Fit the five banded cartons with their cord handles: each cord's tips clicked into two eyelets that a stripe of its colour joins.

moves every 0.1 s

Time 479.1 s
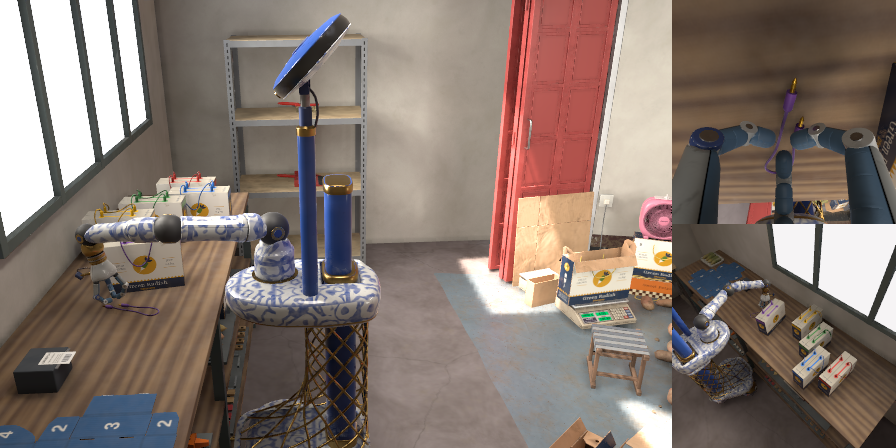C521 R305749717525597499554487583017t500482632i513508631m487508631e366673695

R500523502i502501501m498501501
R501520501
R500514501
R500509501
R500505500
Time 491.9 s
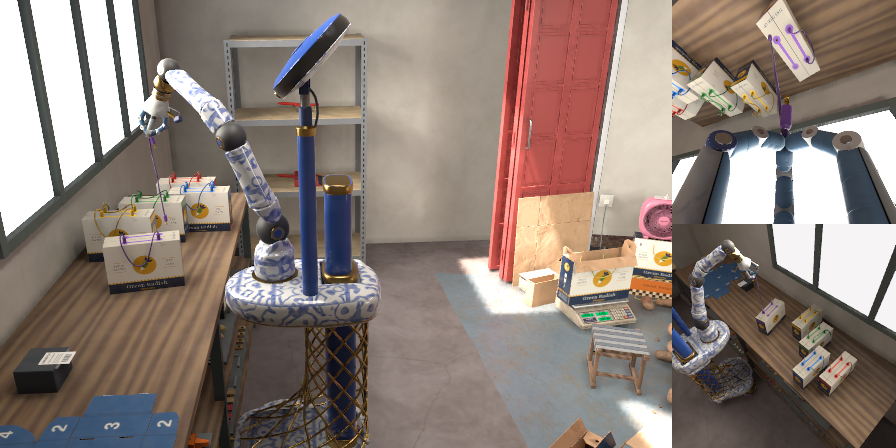C521 R335613768457589517426477436000t500492634i507506633m494504632e417605719

hold
hold
hold
hold
hold
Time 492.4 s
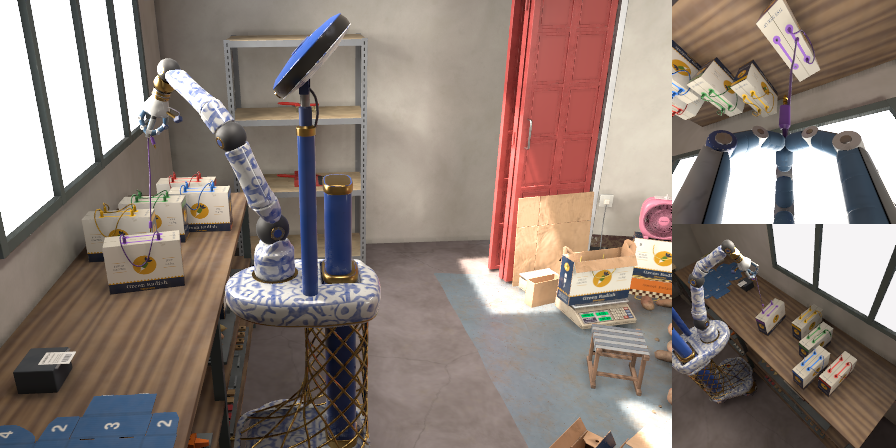C521 R335613768457589517426477436000t500492634i507506633m494504632e417605719

hold
hold
hold
hold
hold
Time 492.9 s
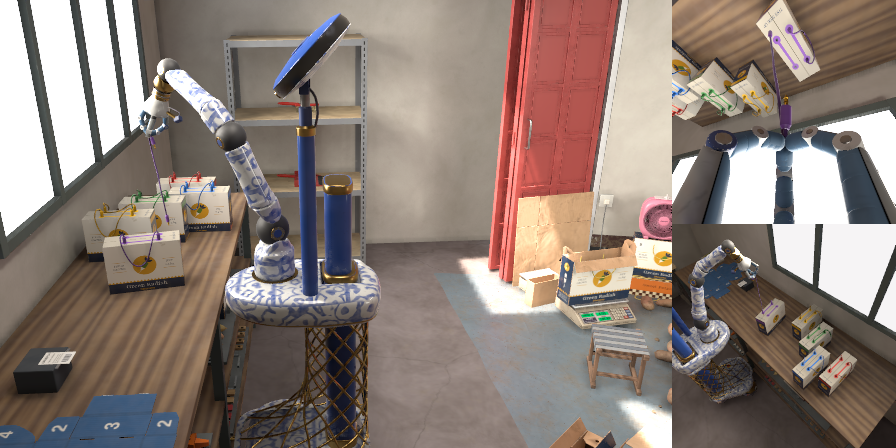C521 R335613768457589517426477436000t500492634i507506633m494504632e417605719

hold
hold
hold
hold
hold
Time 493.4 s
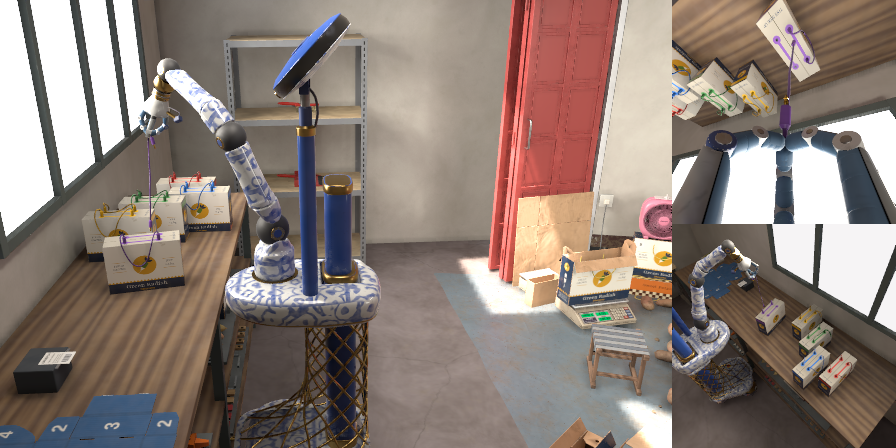C521 R335613768457589517426477436000t500492634i507506633m494504632e417605719

hold
hold
hold
hold
hold
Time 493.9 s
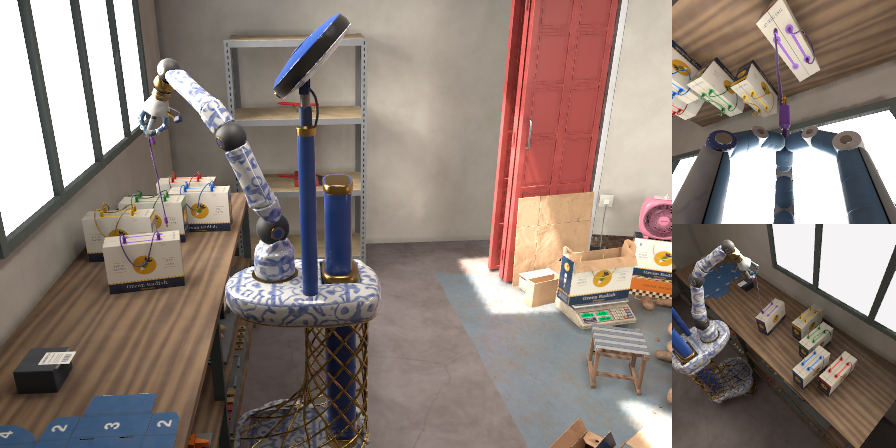C521 R335613768457589517426477436000t500492634i507506633m494504632e417605719

hold
hold
hold
hold
hold
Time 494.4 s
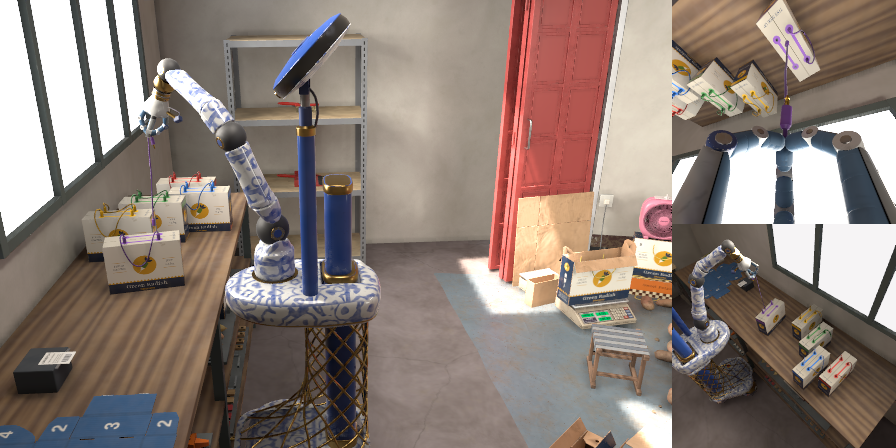C521 R335613768457589517426477436000t500492634i507506633m494504632e417605719

hold
hold
hold
hold
hold
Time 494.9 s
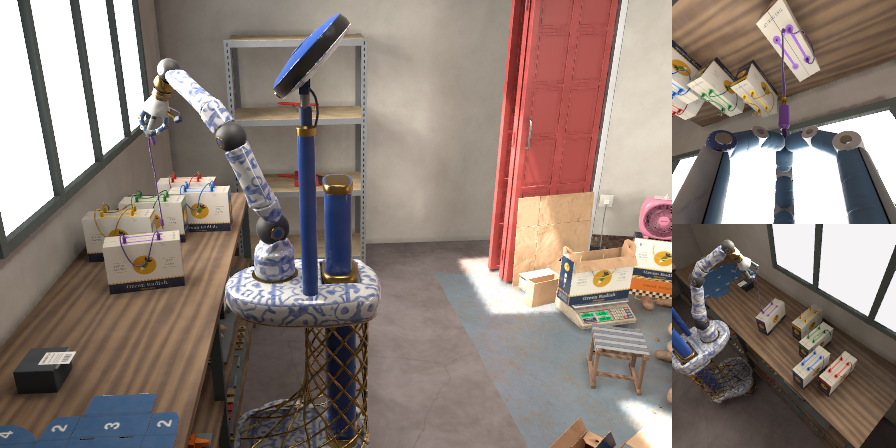C521 R335613768457589517426477436000t500492634i507506633m494504632e417605719

hold
hold
hold
hold
hold
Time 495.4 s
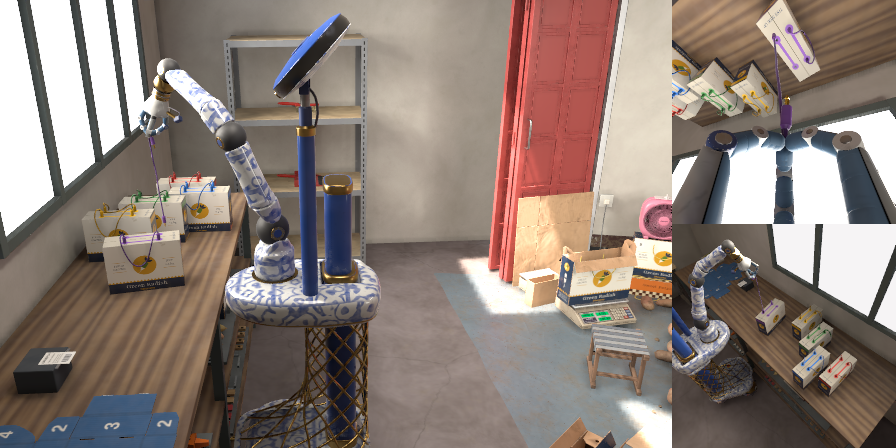C521 R335613768457589517426477436000t500492634i507506633m494504632e417605719

hold
hold
hold
hold
hold
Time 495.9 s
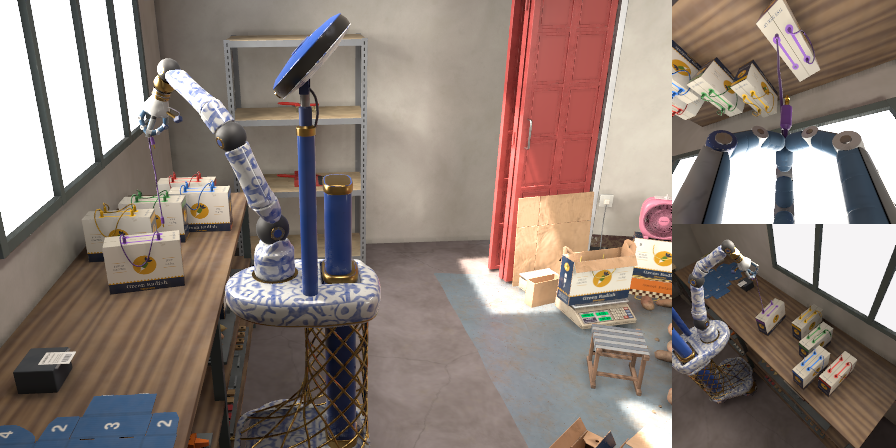C521 R335613768457589517426477436000t500492634i507506633m494504632e417605719

hold
hold
hold
hold
hold
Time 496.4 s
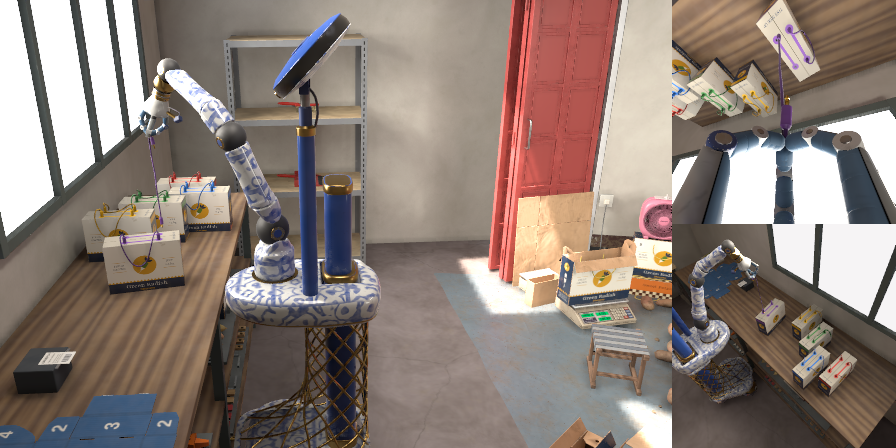C521 R335613768457589517426477436000t500492634i507506633m494504632e417605719

hold
hold
R498502500
R495506499
R492511498500499499500
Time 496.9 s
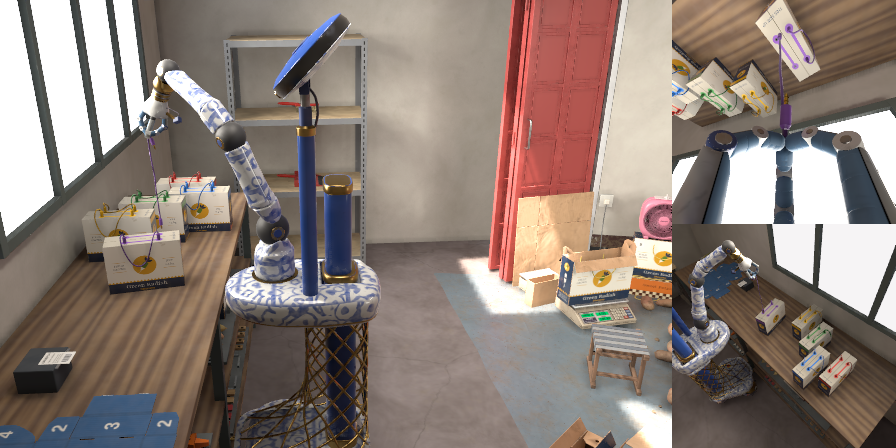C521 R334614768457589517426477436000t500492634i507506633m494504632e416605719

R489515497
R484520497500498499500
R481524496500497499500
R479528496499497499500
R478530496499498498500t500504497m503498498
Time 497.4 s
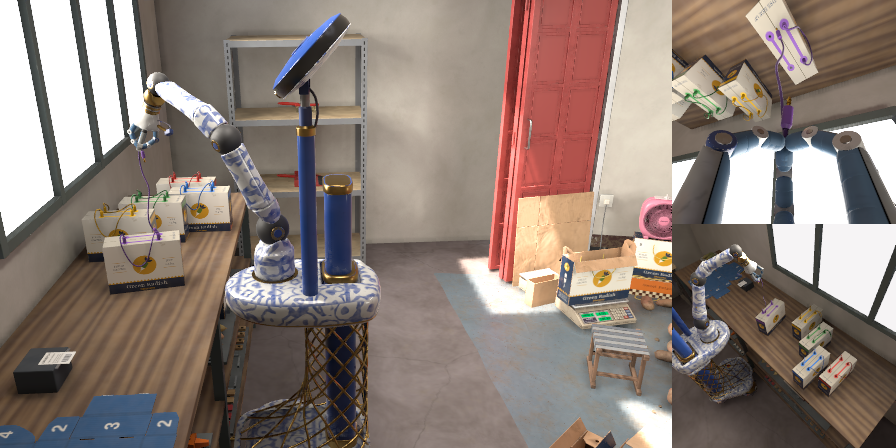C521 R325626766459590515429478433000t500492634i507506633m494504632e412607717

R479533498499498497500t500505497i495495496m504497497
R480537501499499497500t500504497i496496496m503498498e482509495
R482540503499500497500t500505497i495495496m504497497e480511495
R482543505499500496500t500505496i494495495e478513498
R482545508498500496500t500506496m505497496e477514501
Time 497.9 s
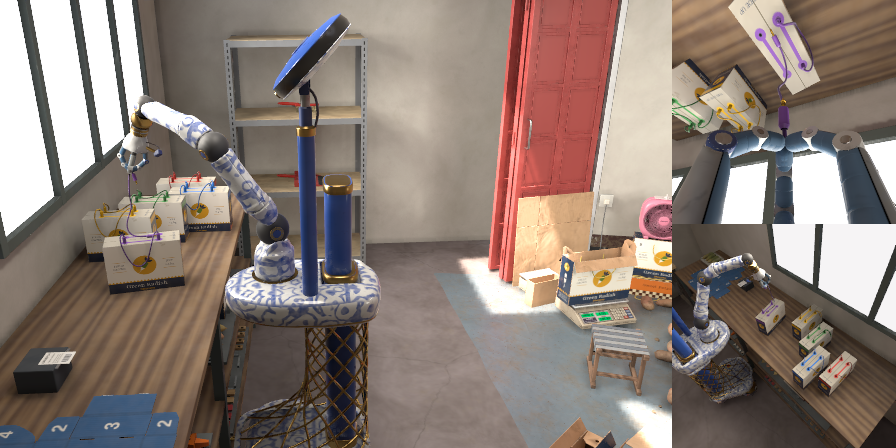C521 R314648766465593512428482433000t500492634i507506633m494504632e401613715

R482545511498501496500i493494494m506496495
R482544514t500507495i492494493
R482544514499501499500
R482542512500501500500
R482539508
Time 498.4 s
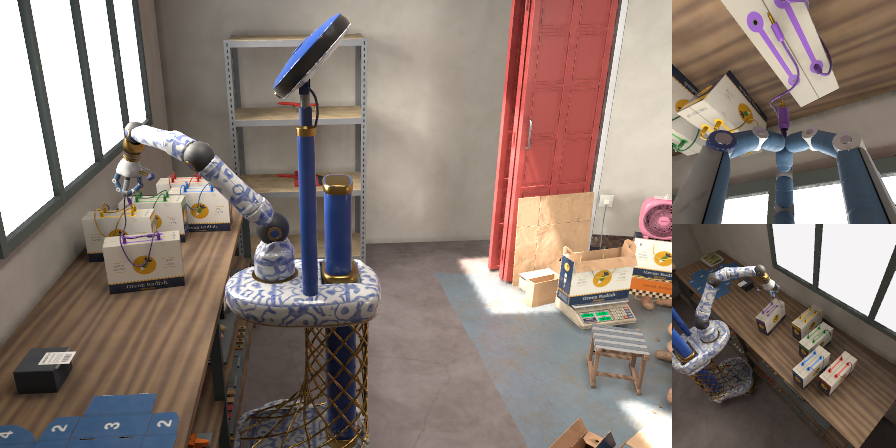C521 R305673773470595510426484434000t500492633i507506633m495504632e389621719

R483535500500499501500e485514497
R485532494501498502500
R487526490501498502500t500506496i493494495m505496496
R490520488501498501500i493494494m506496495
R494513490501498500500i493494495m505496496
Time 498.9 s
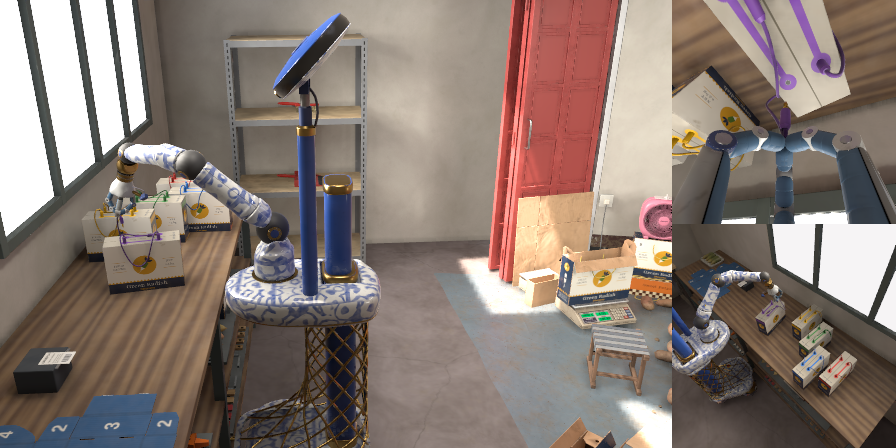C521 R297689770468594511429483432000t500492633i507506633m495504632e383627716

R497508493t500504497i495496496m503498497
R499503497i496496497m502498498
hold
hold
hold
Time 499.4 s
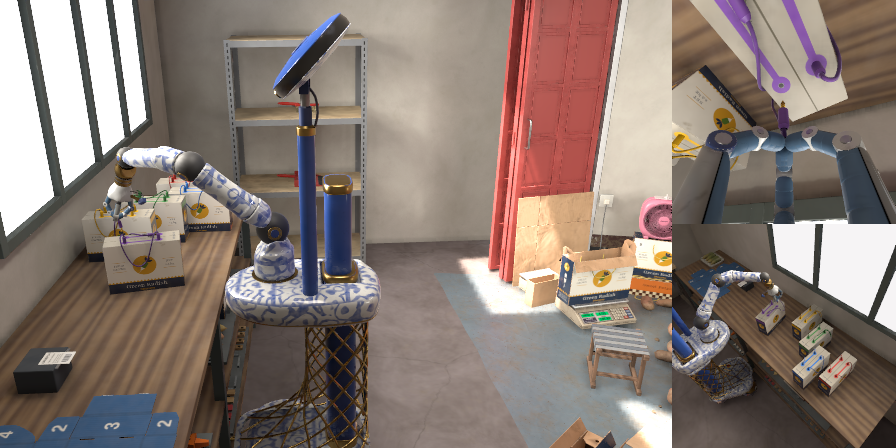C521 R296692769468594511429484431000t500492633i507506633m494504632e383628715

R500500500m503498498
hold
hold
hold
hold
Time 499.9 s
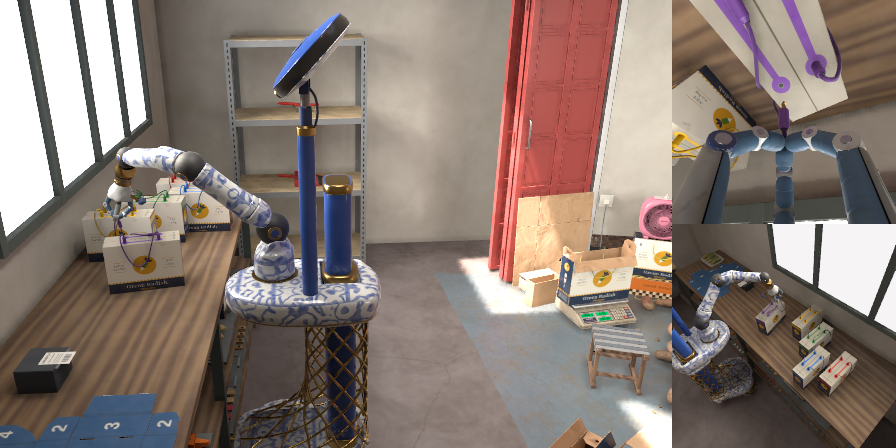C521 R296692769468594511429484431000t500492633i507506633m494504632e383628715

hold
hold
hold
hold
hold
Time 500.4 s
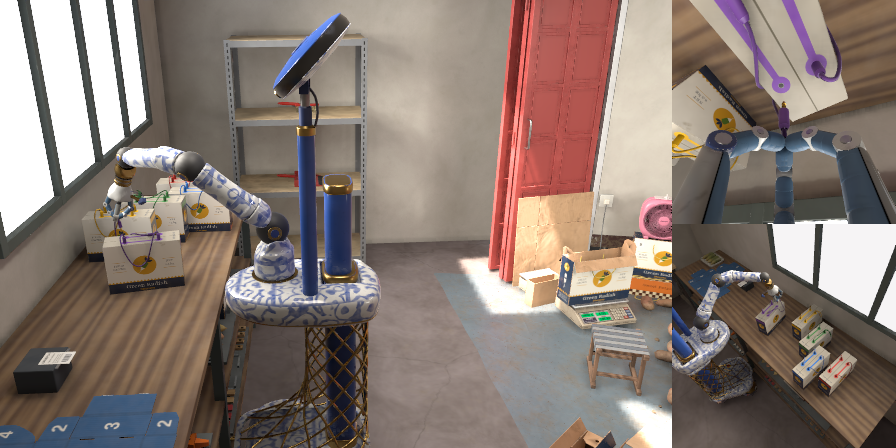C521 R296692769468594511429484431000t500492633i507506633m494504632e383628715

R503503500
R505507500
R507511500
R507513500
R503510501
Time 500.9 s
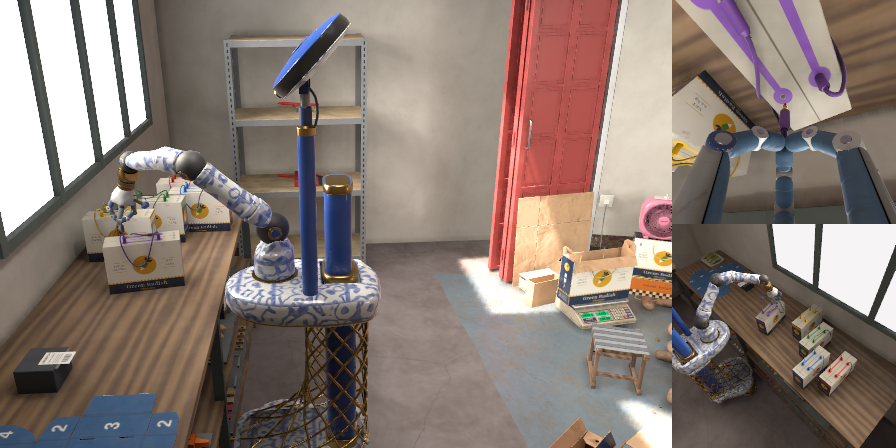C521 R298696769468594511429483431000t500492633i507506633m494504632e384626714

R498507502
R497505501
R498504500
R501502500
R503502500
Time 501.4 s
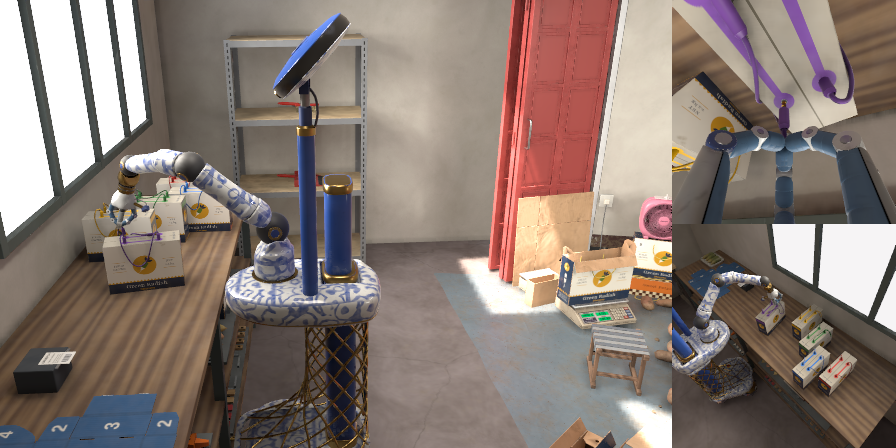C521 R298699769468594511429484431000t500492633i507506633m494504632e383628715

R504501499
R504501499
hold
hold
hold
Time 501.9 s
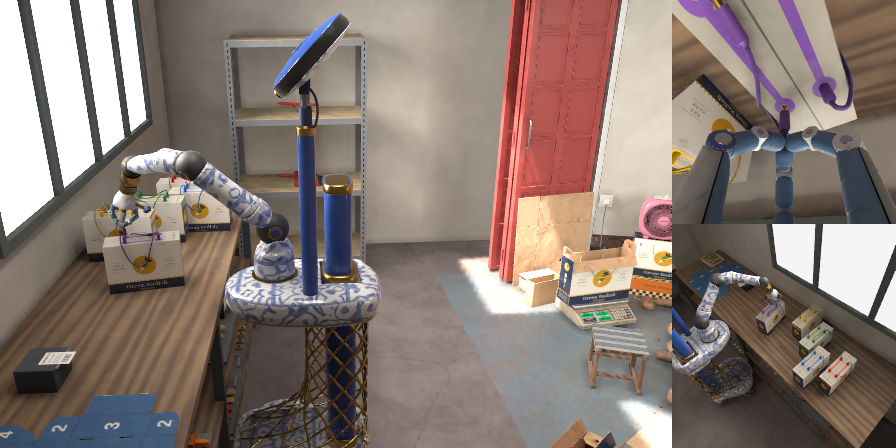C521 R299700769468594511429484431000t500492633i507506633m494504632e384627714

hold
hold
hold
hold
hold
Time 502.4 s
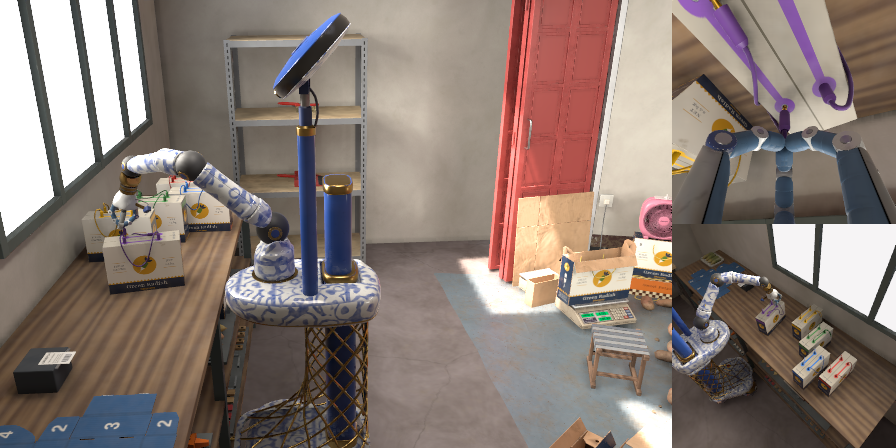C521 R299699769468594511429484431000t500492633i507506633m494504632e384627714

hold
R500503500t500506496i494495495m505497496
R500507500t500507495i491493493m507495495
R500510500m507495494
R500513500
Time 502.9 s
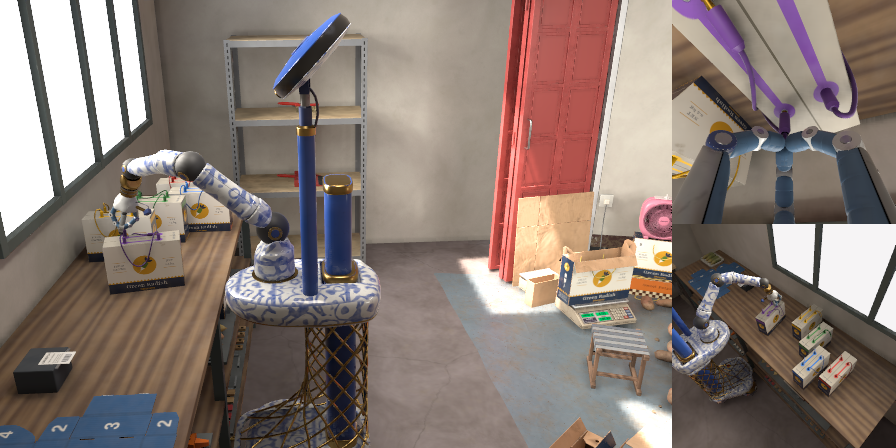C521 R299703769468594511429483431000t500492633i507506633m495503632e383627714

R500515500t500509494i490492492m509494493e496505498
R500516500t500510493i488491490m510494491e496506497
R500515500t500511492i487490488m512493489e497505499
R500514499t500512492i485489488m513492488e497504499
R499513499t500512492i484488487m514491487
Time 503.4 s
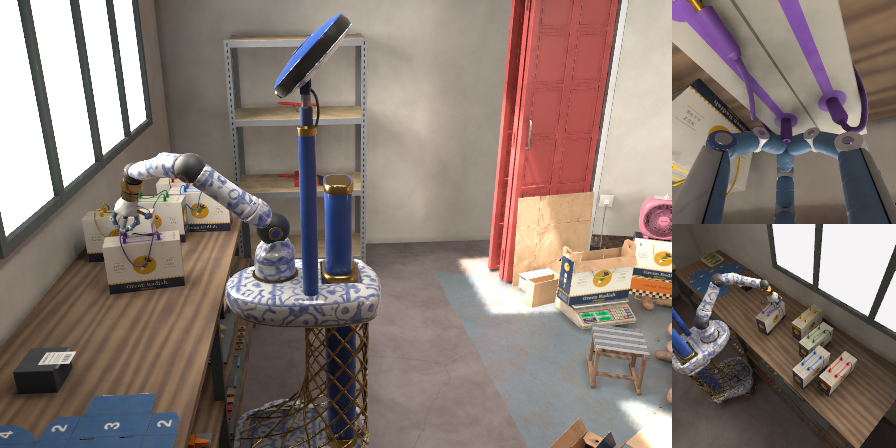C521 R300706769467594511429483431000t500494630i507508631m496504630e382629714

Rt500512492i484487487m514490487
hold
hold
R499512499500499500500
hold
R499510499m514491488
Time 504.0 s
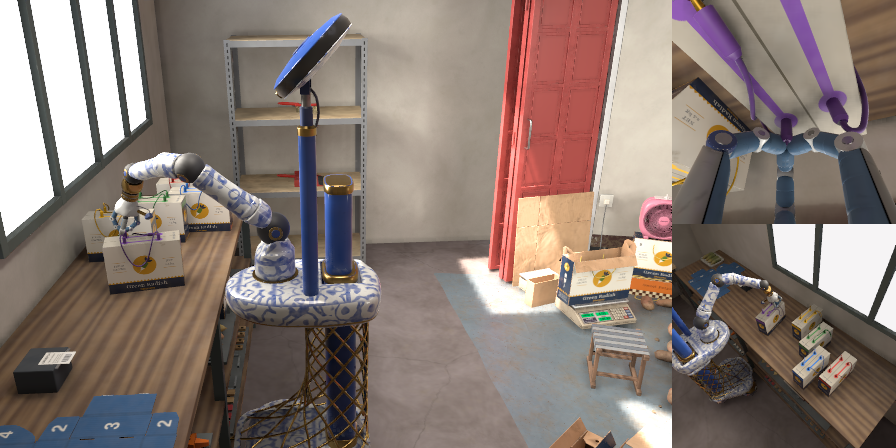C521 R300706769467594510430483431000t500494630i506508631m496504630e382628714

R499505499t500506496i490491492m507494493
R500501500500500500500t500495500i501497499m496501499
R500501500t500489502i508502502m489505502
R500501500t500488503i510502502m487506503
R500499501t500489503i511502503m491505503
